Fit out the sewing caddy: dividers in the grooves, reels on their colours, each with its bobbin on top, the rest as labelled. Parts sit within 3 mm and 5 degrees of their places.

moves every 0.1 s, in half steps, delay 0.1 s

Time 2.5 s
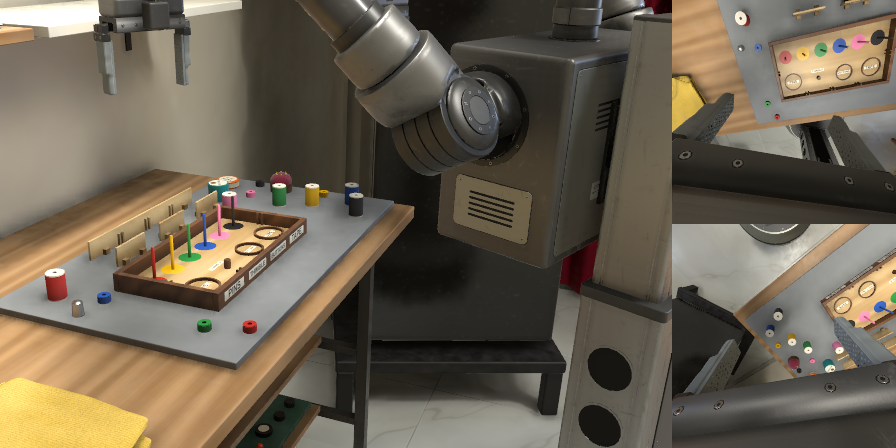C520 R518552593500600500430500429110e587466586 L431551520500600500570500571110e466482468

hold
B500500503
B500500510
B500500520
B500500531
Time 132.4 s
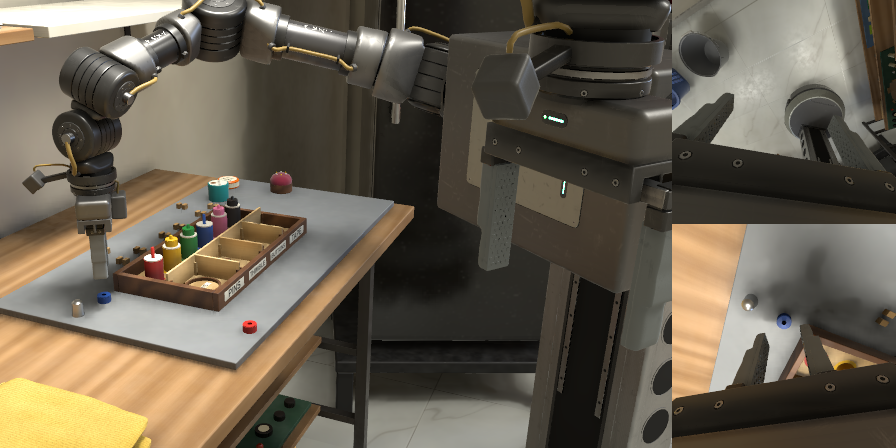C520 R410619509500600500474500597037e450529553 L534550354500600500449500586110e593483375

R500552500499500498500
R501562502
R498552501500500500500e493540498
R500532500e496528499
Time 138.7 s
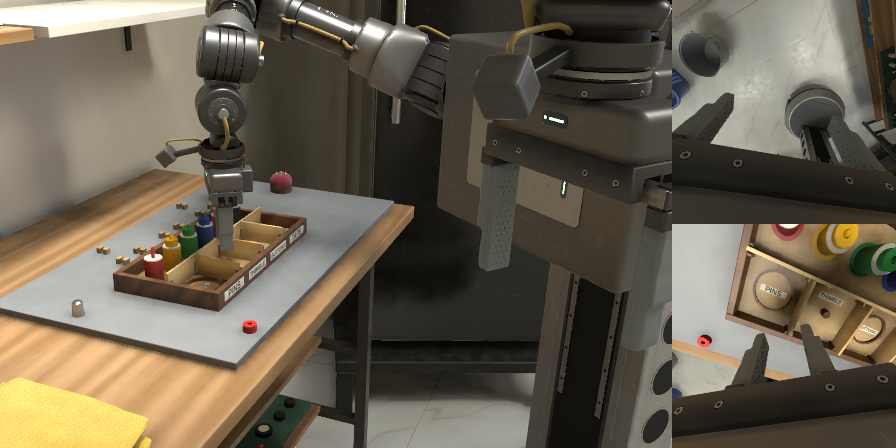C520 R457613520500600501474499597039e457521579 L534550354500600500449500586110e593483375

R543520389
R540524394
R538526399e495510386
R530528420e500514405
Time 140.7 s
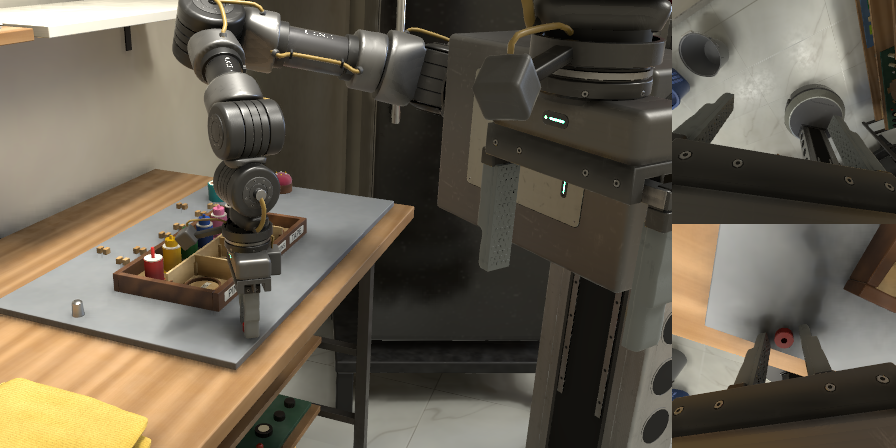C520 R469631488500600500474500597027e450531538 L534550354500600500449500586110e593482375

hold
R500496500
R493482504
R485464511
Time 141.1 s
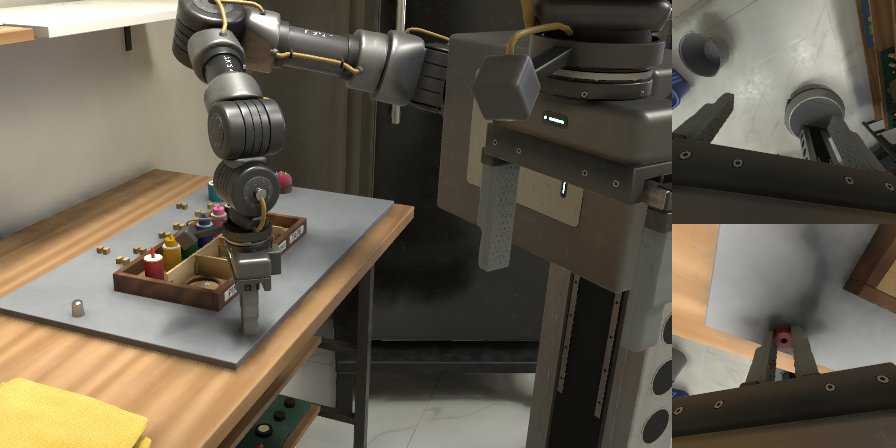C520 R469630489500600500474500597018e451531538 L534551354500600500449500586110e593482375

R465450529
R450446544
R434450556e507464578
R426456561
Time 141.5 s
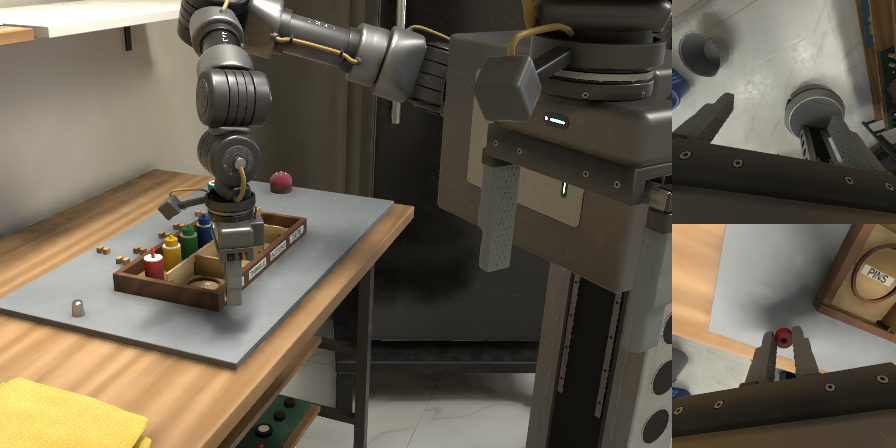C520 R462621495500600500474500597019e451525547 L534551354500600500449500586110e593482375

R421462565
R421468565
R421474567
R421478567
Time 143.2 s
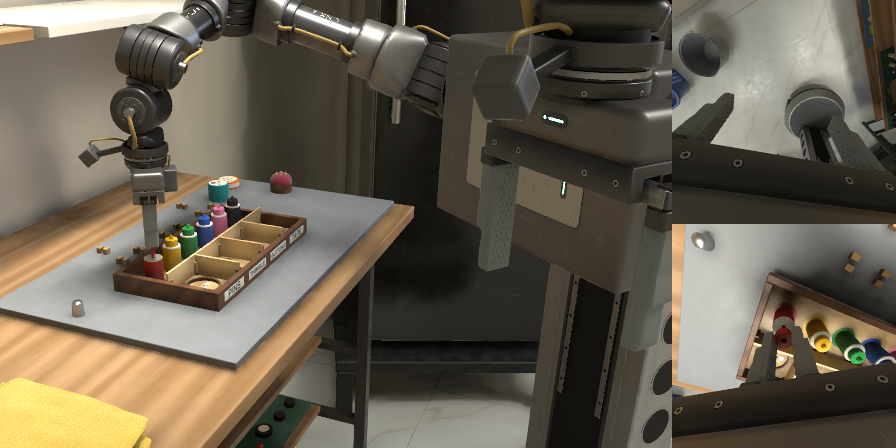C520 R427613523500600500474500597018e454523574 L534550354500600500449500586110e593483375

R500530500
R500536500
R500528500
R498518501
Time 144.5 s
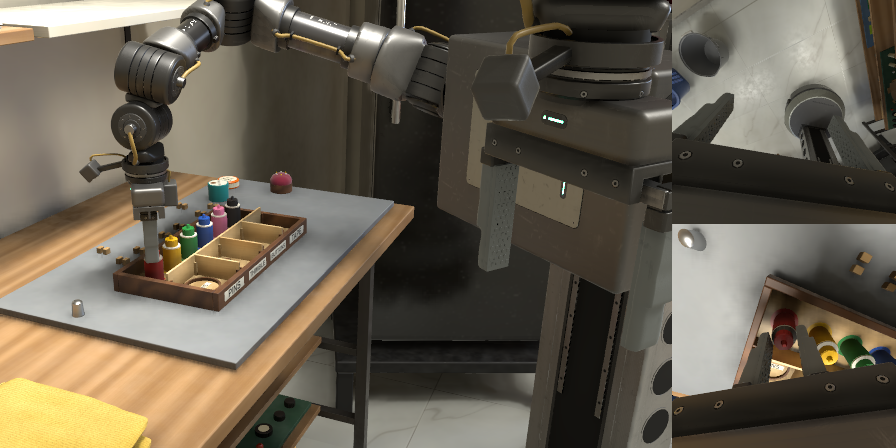C520 R427619523500600500474500597028e453526573 L534550354500600500449500586110e593483375

R500460500
R496456495
R487462487500500500507
R471482465e495484453
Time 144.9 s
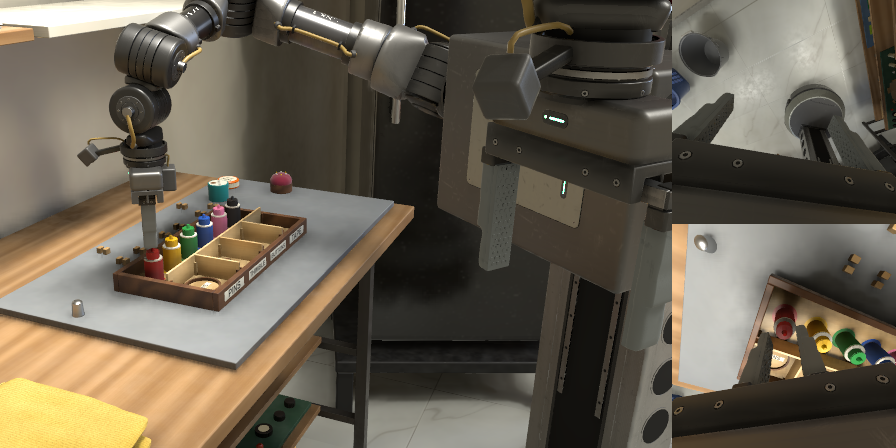C520 R426612523500600500474500597028e454523574 L534550354500600500449500586110e593483375

R452504446
R439522432
R433532426
R433536428
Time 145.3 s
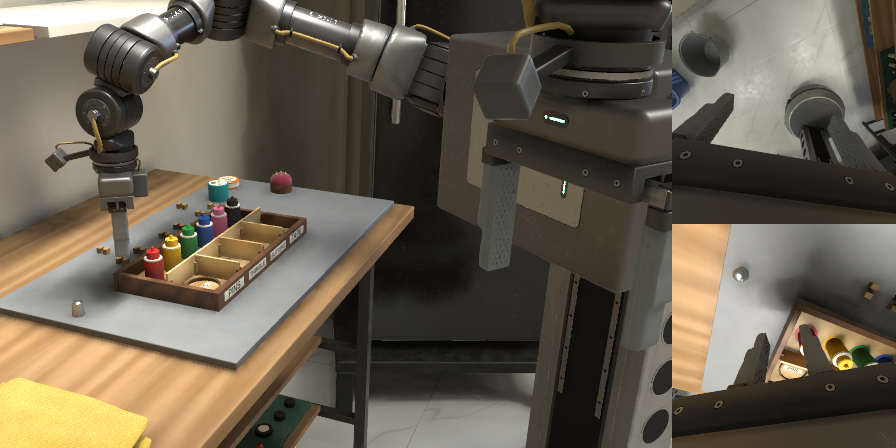C520 R414614510500600500474500597035e451524555 L534551354500600500449500586110e593483375

R437538433
R452534446
R466528463e498542439
R483516482
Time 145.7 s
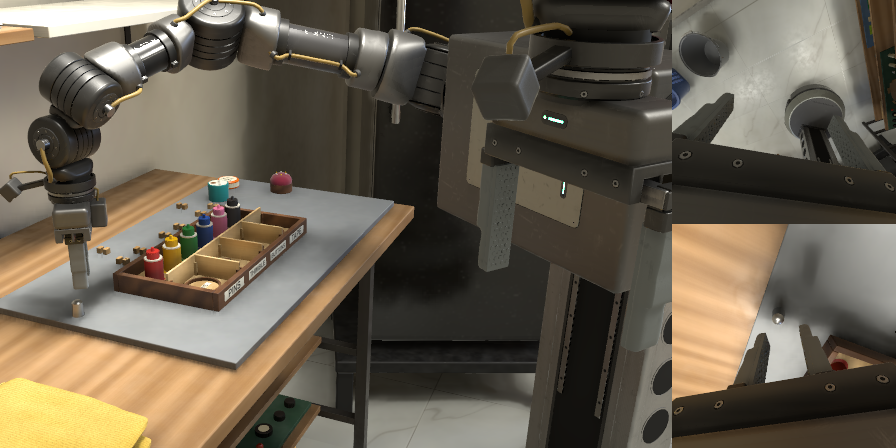C520 R404620498500600500474500597035e450532537 L534551354500600500449500586110e593483375

R494508496
hold
hold
hold
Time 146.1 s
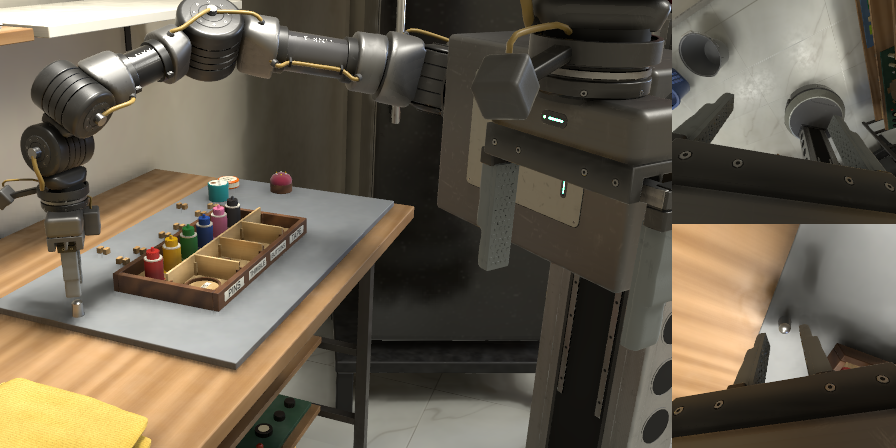C520 R404621498500600500474500597035e450534536 L534550354500600500449500586110e593482375

R500520500
R501542502
R501552504
R501544502
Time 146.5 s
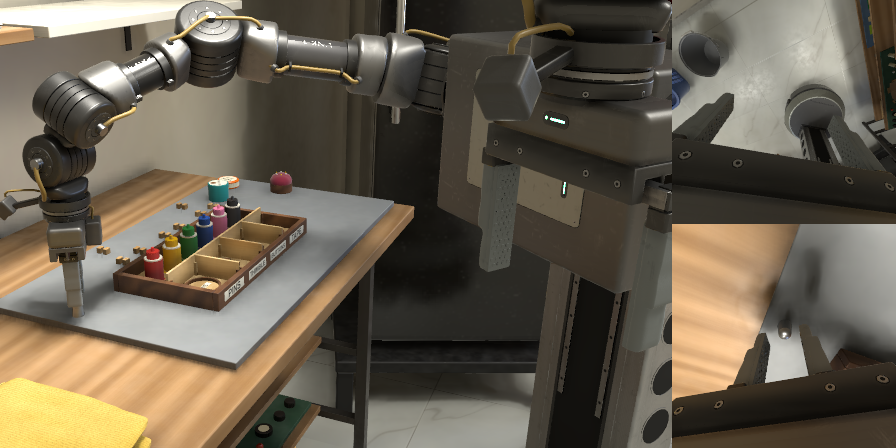C520 R404627498500600500474500597035e450536536 L534551354500600500449500586110e593483375

R500526500
R500508500
hold
R501498502500500500465
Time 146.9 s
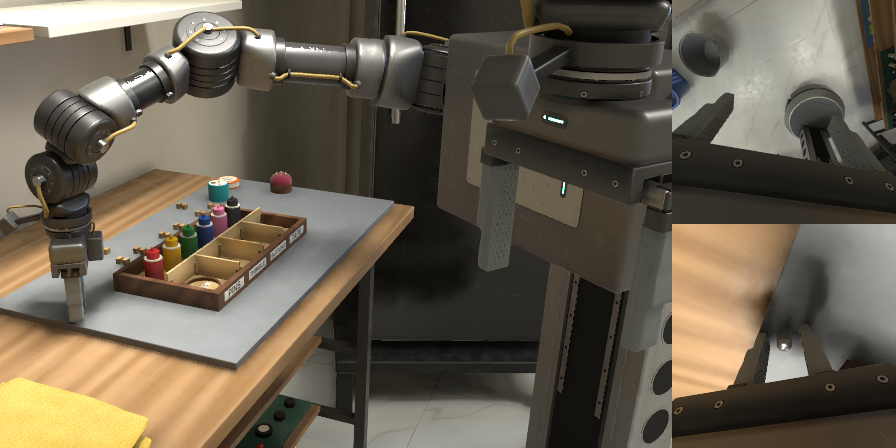C520 R404631498500600500474500597035e449540535 L534550354500600500449500586110e593482375

hold
R500500500
hold
R500496500
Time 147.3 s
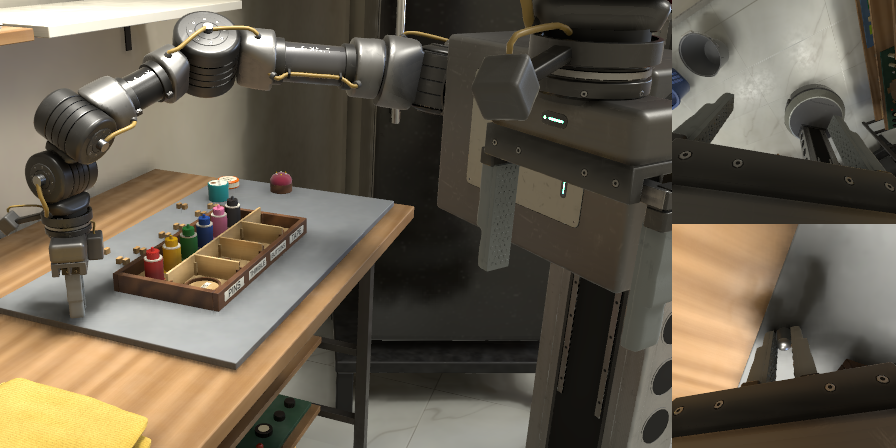C520 R404631498500600500474500597017e449540535 L534550354500600500449500586110e593483375

R506480504
R512458511
R532440525
R552434542
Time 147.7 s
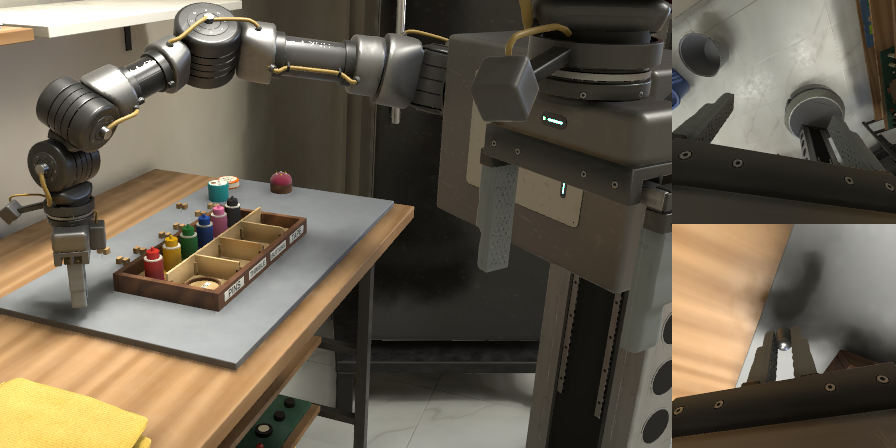C520 R405626499500600500474500597017e449537538 L534551354500600500449500586110e593483375

R569438555
R578450562
R584462567e516466604
R584470569e521472599
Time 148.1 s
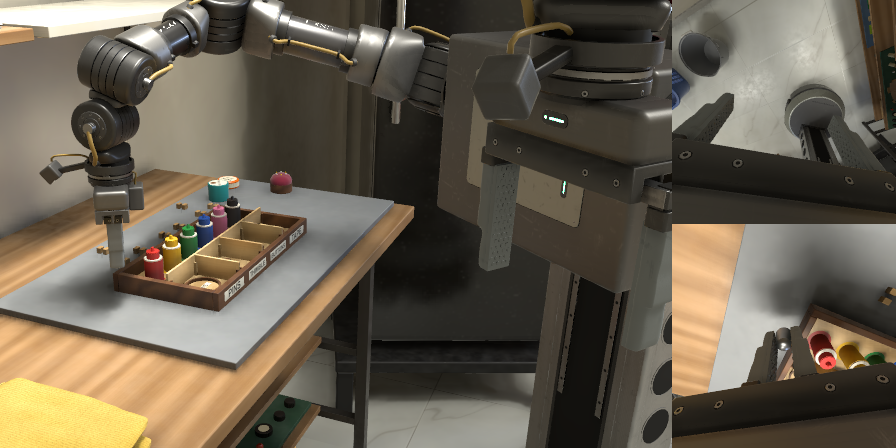C520 R419614510499600500474500597017e451527557 L534550354500600500449500586110e593483375

R586478568
R589486571
R590494573
R587504570
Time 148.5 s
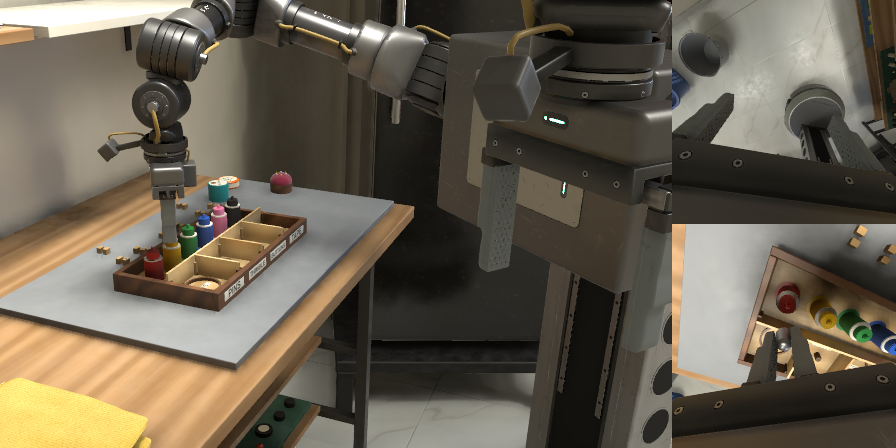C520 R437610524499600499474500597017e455524577 L534551354500600500449500586110e593483375

R581520565
R575534559e522520560
R552542542e513522538
R529540524
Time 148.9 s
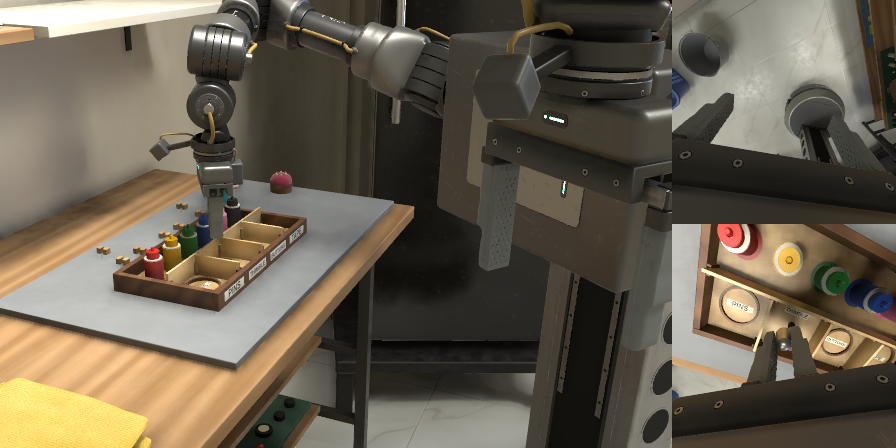C520 R452615537499600500474500597017e460527593 L534550354500600500449500586110e593483375

R511526507
hold
hold
hold
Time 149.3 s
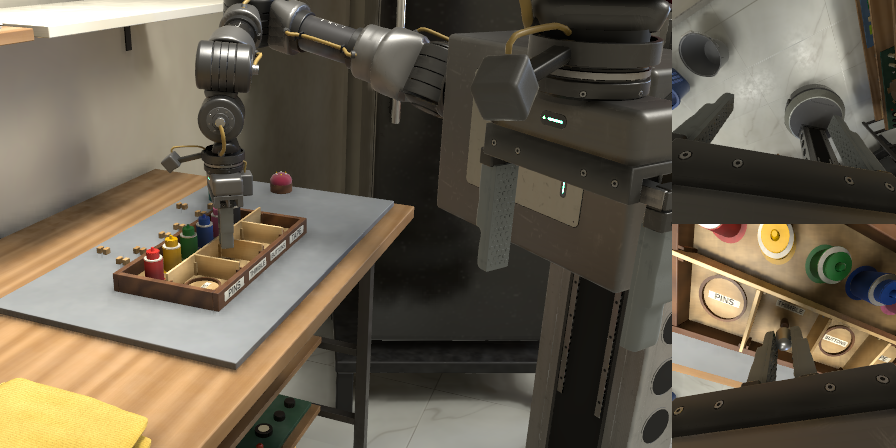C520 R454619538500600500474500597017e460530595 L534551354500600500449500586110e593482375

R501504502
R501512502
R501524502
R500532500
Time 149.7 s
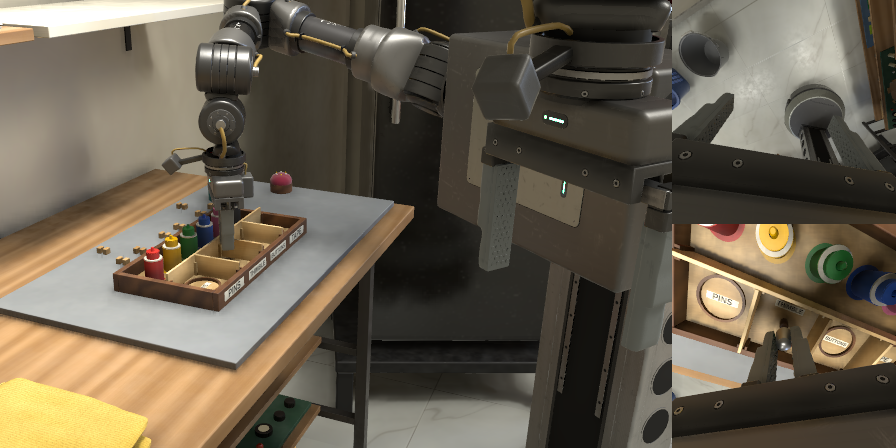C520 R455621539500600500474500597017e460531595 L534550354500600500449500586110e593482375

R500530500
R500524500
R500522500
R500526500
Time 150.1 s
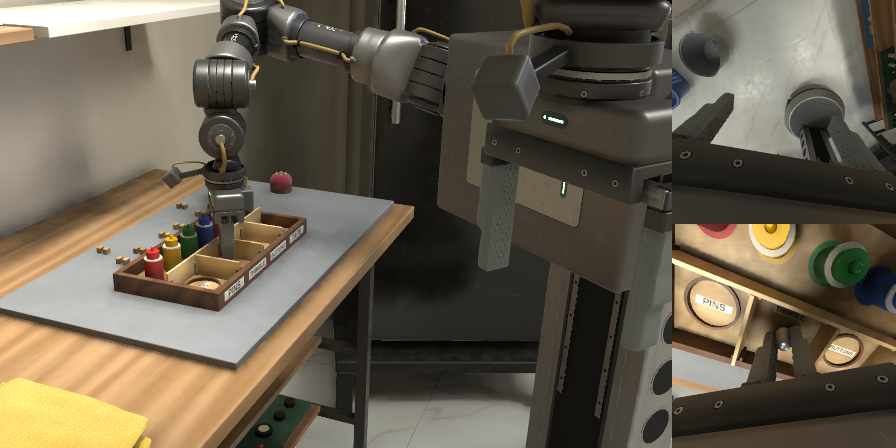C520 R455627539500600500474500597017e459535594 L534550354500600500449500586110e593482375

R500518500
hold
hold
R500502500500500500510
R500502500500500500508
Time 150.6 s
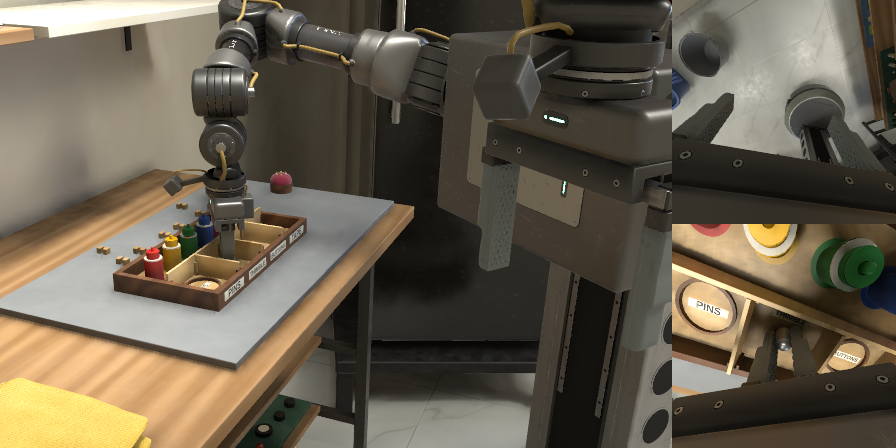C520 R454629539500600500474500597017e459536594 L534550354500600500449500586110e593482375

hold
hold
R500486500
R500460500
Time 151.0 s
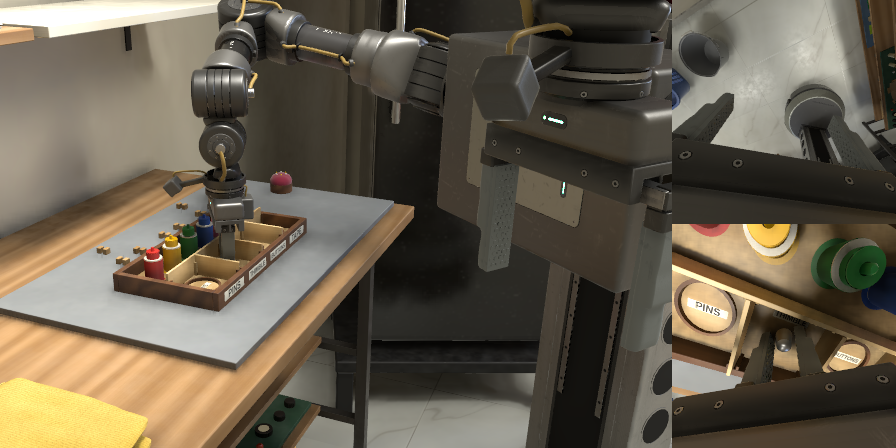C520 R454629539500600500474500597025e459536594 L534551354500600500449500586110e593482375

R500444500
R502442499
R502458499e508472499
R500478500
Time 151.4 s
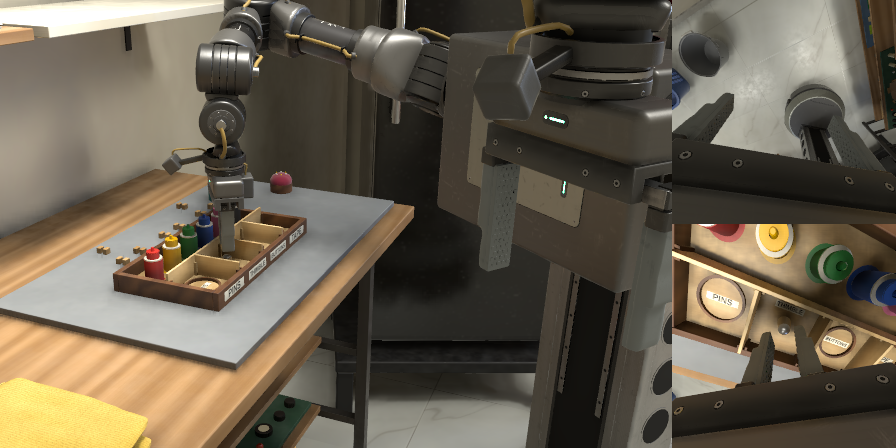C520 R455619539500600500474500597025e460532596 L534550354500600500449500586110e593482375

hold
hold
hold
B500500499
B500500492
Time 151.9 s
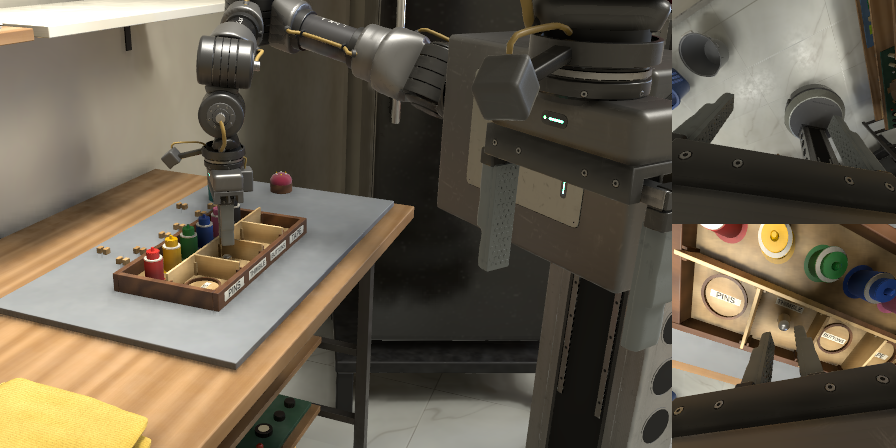C520 R454618539500600500474500597025e461529596 L534550354500600500449500586110e593483375

B500500479
R501502502 B500500464
R499502504 L495498504 B500500450
B500500439
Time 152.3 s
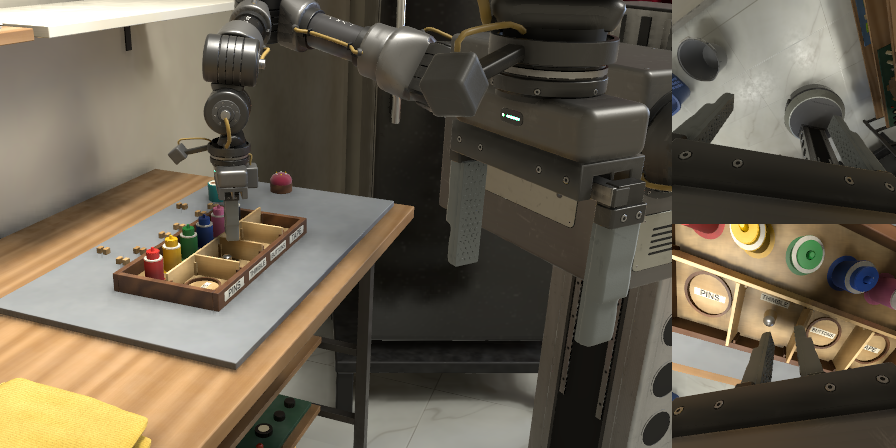C520 R457618548500600500481500598025e470529607 L524551358500600500456500590110e581483376

R501500504 B500500430
L501500502 B500500426
L501500502 B500500424
B500500426
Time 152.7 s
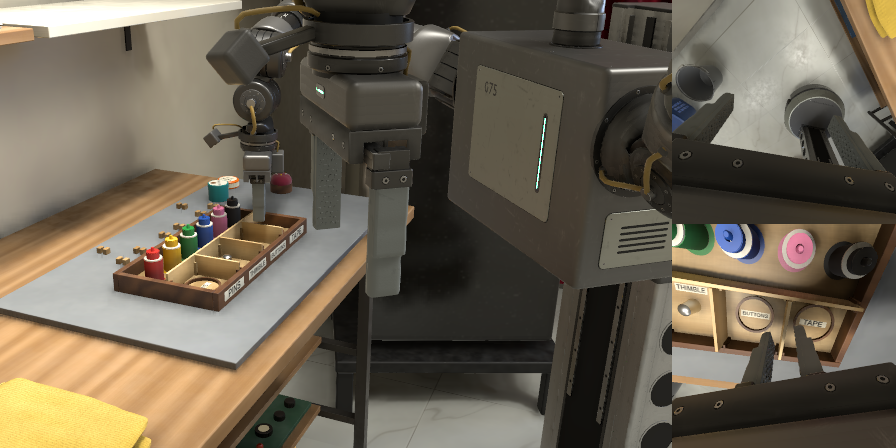C520 R467618571500600500499500600025e488530625 L498551373500600500472500596110e561483379

B500500432
B500500440
L501500497 B500500452
R499498498 B500500465
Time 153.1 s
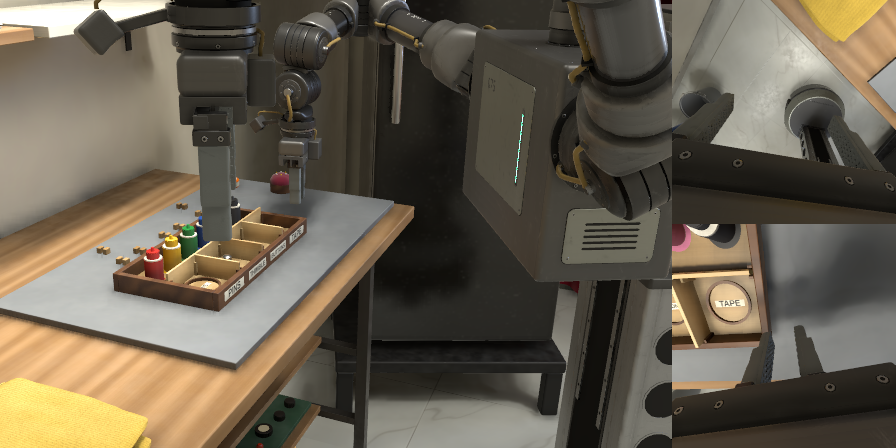C520 R483618595500600500519500598025e514530643 L474550394500600500492500600110e536482387

L503500495 B500500480
R499498496
L503500495
hold
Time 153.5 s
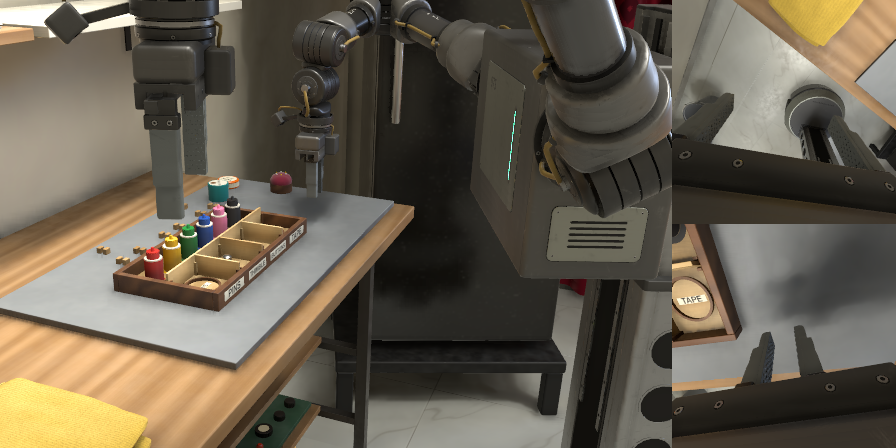C520 R490618602500600500526500597025e524530648 L467550402500600500499500600110e529482391

R500500500
hold
hold
hold
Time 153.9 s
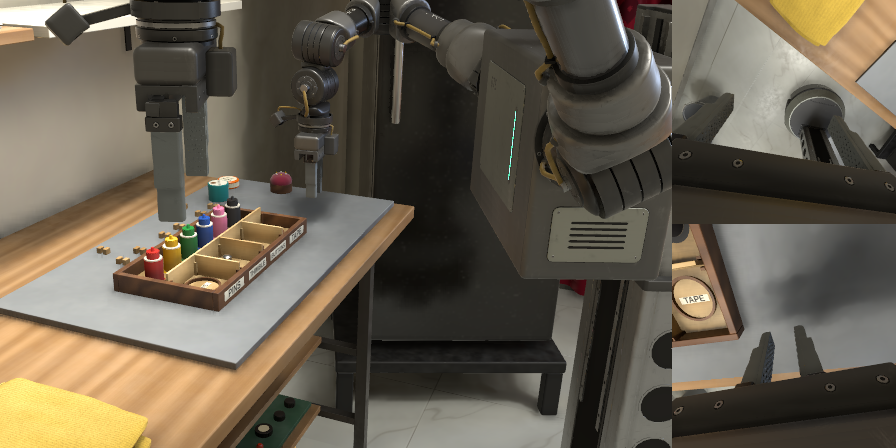C520 R489618602500600500525500597025e523529648 L467550402500600500499500600110e529483391

hold
R486490509501500502539
R467484520
R442482534501500504500
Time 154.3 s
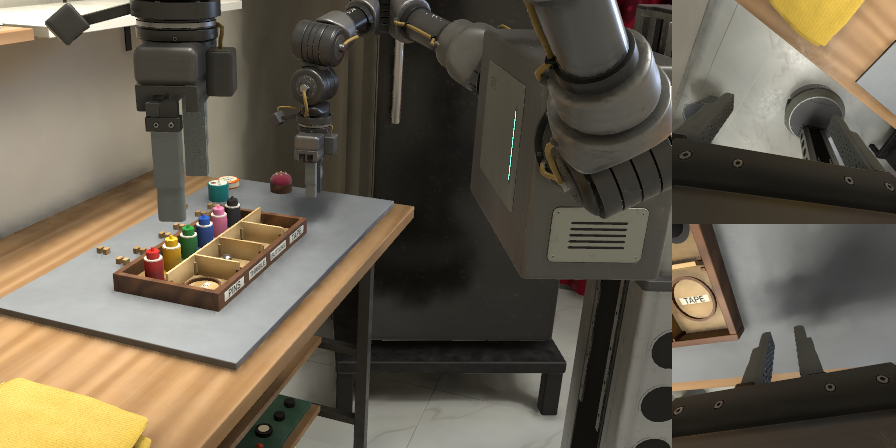C520 R487616603499600500525500597037e523529648 L467550401500600500499500600110e529483391

R425486546501500504500
R413488555502500506500
R409492556502500506500
R407496557503500508500e471492478
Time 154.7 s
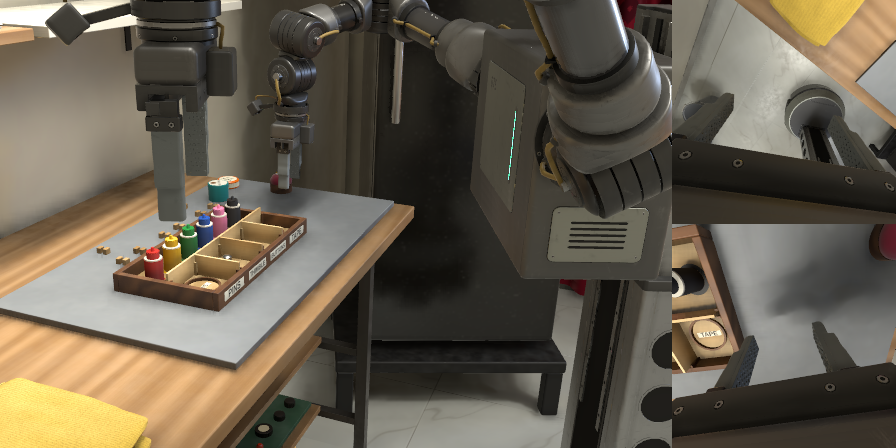C520 R472614612496600501525500597064e520529646 L467550402500600500499500600110e529483391

R407498557503500508500
R405500555503500508500
R407504555503500508500
R409508554503500508500
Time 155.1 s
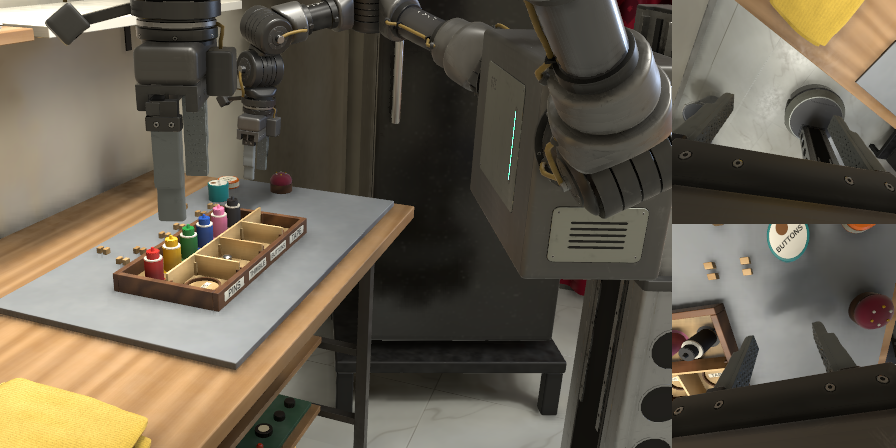C520 R456613622493600501525500597064e515528642 L467550402500600500499500600110e529483391

R416512552503500508500
R437516538
R458520525
R479514511
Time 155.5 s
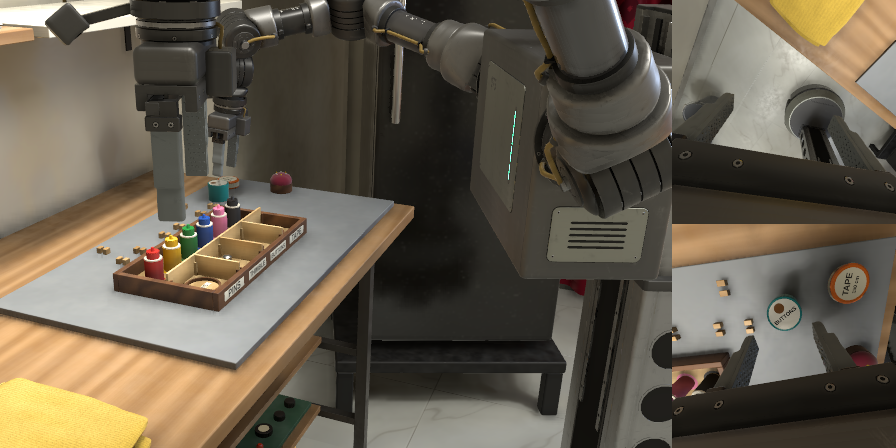C520 R438616632489599502525500597064e505532633 L467550402500600500499500600110e529483391

hold
R500500500501500502500
hold
hold
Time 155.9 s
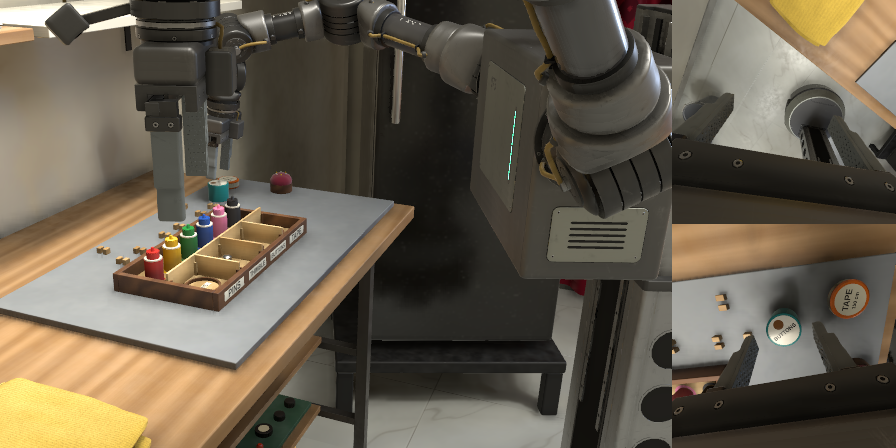C520 R437618633488599503525500597064e504532633 L467550402500600500499500600110e529483391

R500520500
R499540498
R499550498
R499542498
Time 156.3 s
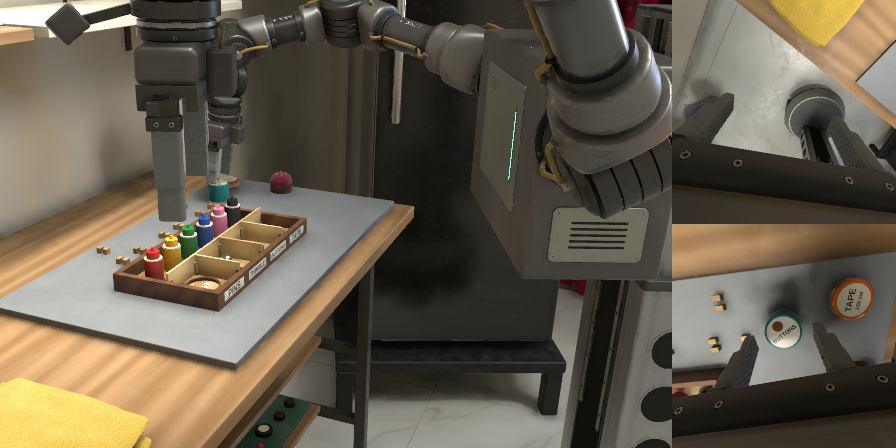C520 R437623633488599503525500597064e503536633 L467550401500600500499500600110e529483391

R500526500
hold
hold
R500498500501500502460
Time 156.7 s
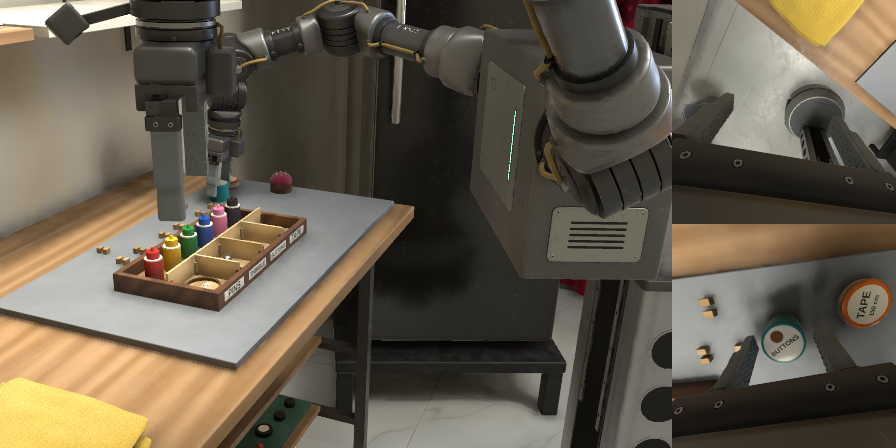C520 R436627633488599503525500597064e503538633 L467550402500600500499500600110e529483391

R500500500500500500460
R500500500500500500460
R502500499500500500460
R502496499500500500490
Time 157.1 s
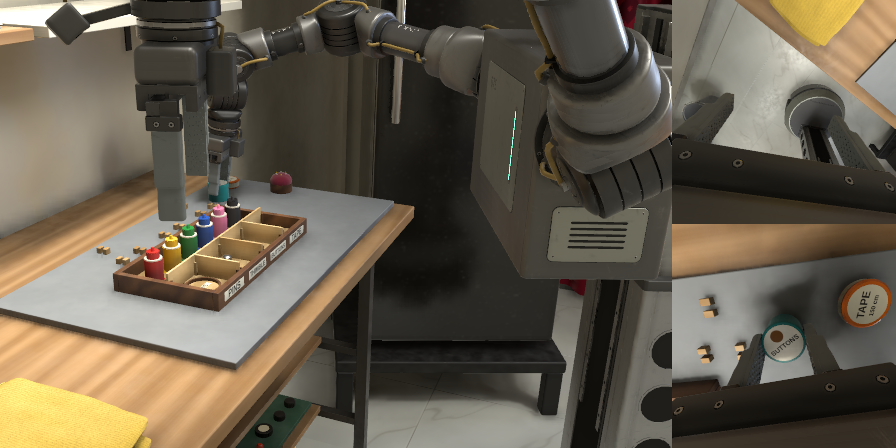C520 R436627633488599503525500597044e503538633 L467550402500600500499500600110e529483391

R502480493500498500490
R505460484500496500490
R515442457500492500500
R523436431500486500500
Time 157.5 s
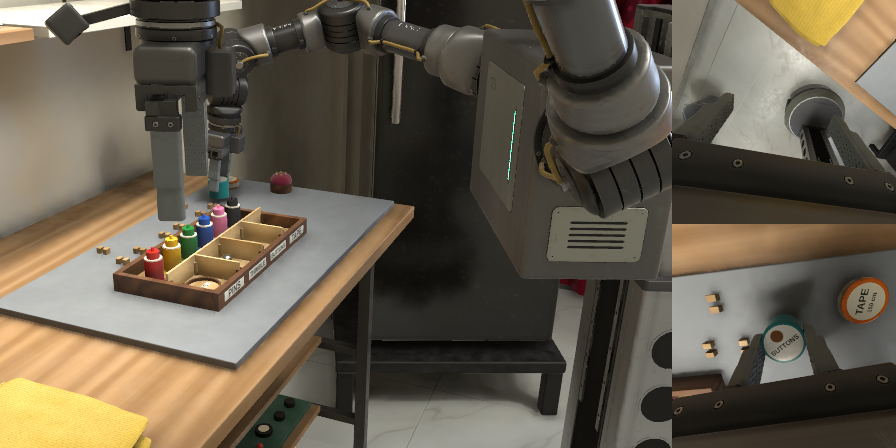C520 R437622631488599503524500597044e505534634 L467550402500600500499500600110e529483391

R529442412500482500500
R532452402499478498500
R534464400499478498500
R534470396499478498500
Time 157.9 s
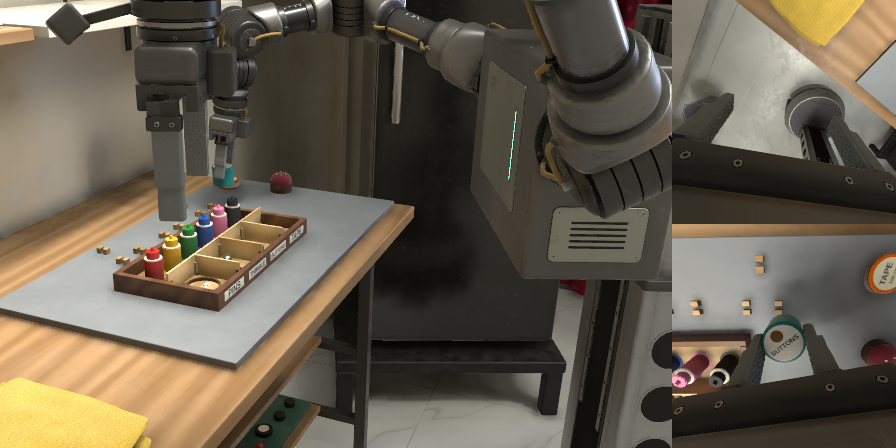C520 R442612615487599502513500599044e507528634 L467550401500600500499500600110e529483391

R536478393499478498500
R535482391499476498500e483468468
R535488391500476500500e478466461
R535492391500476500500e475472458
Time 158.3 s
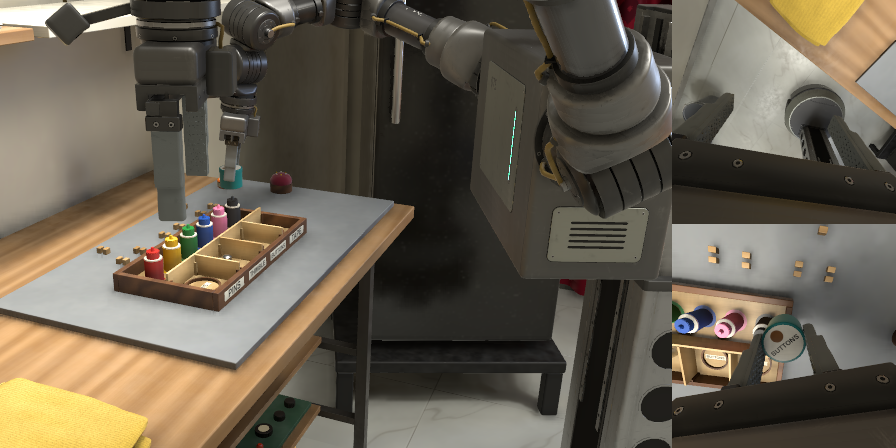C520 R449607594488599500497500600044e504523630 L467550402500600500499500600110e529483391

R536500393499478498500e470486455
R536508395499478498500e466494450
R533520398498478501500e464504449
R530532408498480501500e464510449
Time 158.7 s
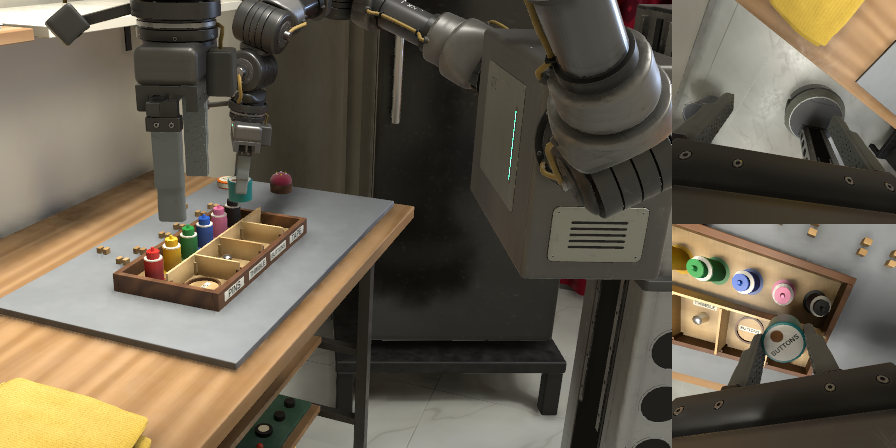C520 R458607570488599498479499598044e497520618 L467550402500600500499500600110e529483391

R523540435498486501500
R511540465500492500500
R504526488
hold
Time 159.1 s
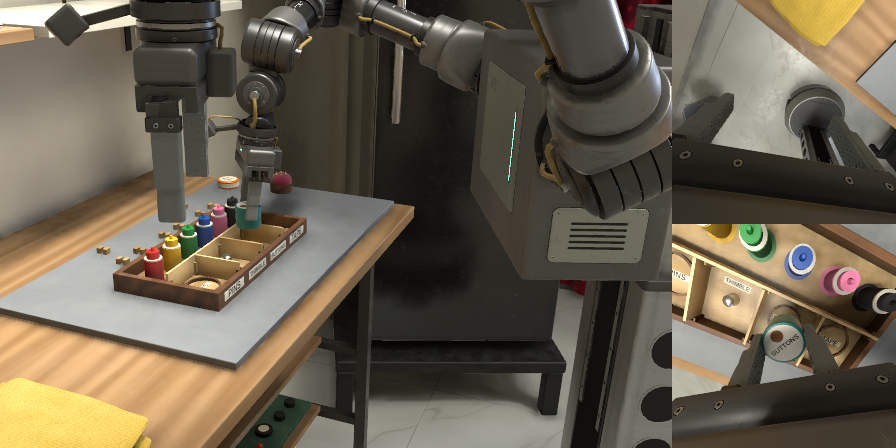C520 R461614558488599497470499595044e492523612 L467551401500600500499500600110e529483391

hold
hold
hold
R501504502
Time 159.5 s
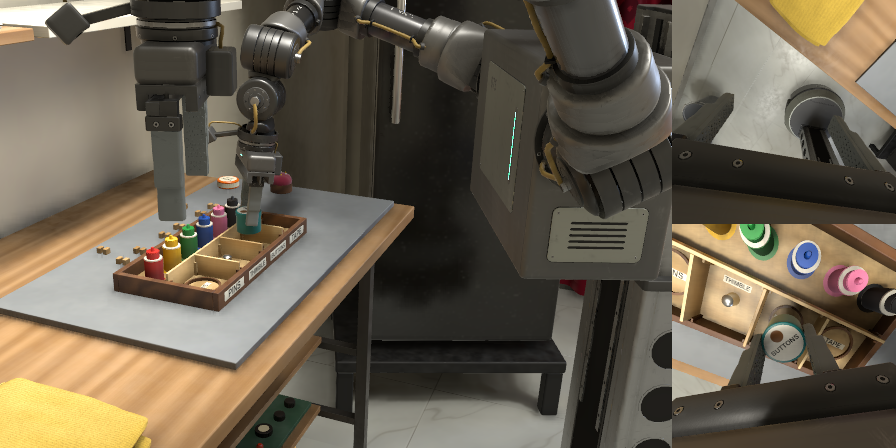C520 R462615558488599497470499595044e492523612 L467550401500600500499500600110e529483391

R501512504
R501532504
R501546502
R500546500
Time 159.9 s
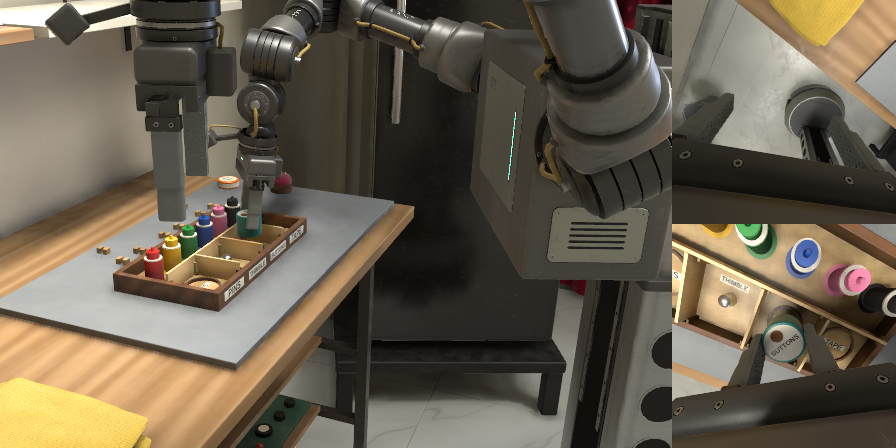C520 R462618558488599497470499595044e491525612 L467550402500600500499500600110e529483391

R500532500498500501500
R500516500
hold
hold
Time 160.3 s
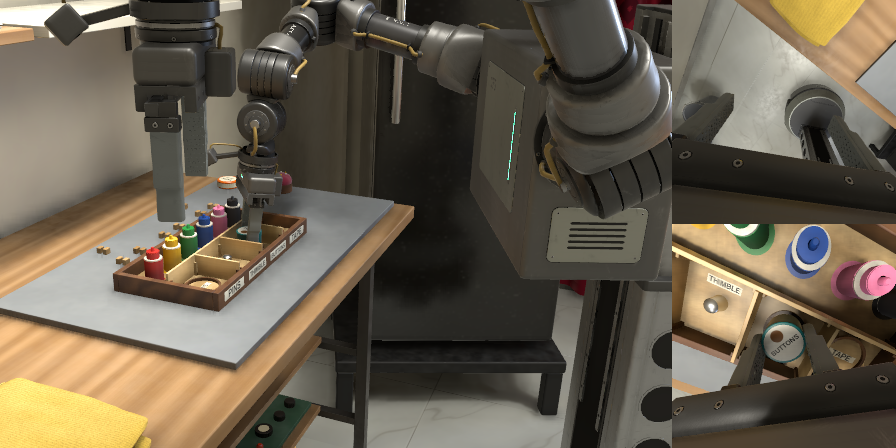C520 R461625558488599496470500595044e490530613 L467550401500600500499500600110e529483391

hold
R500502500501500497510
R502500499500500500508
R502502499500500500500
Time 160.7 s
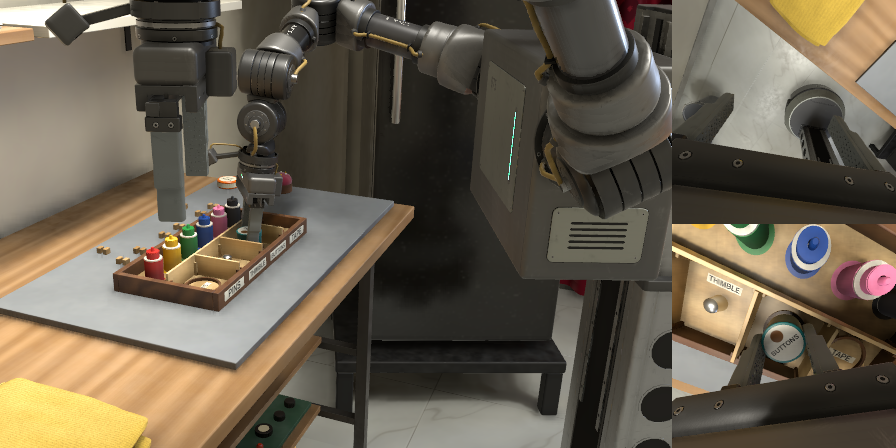C520 R461625558488599496470500595044e490530612 L467550401500600500499500600110e529483391

R500500500
R500494500
R500468500
R499442504
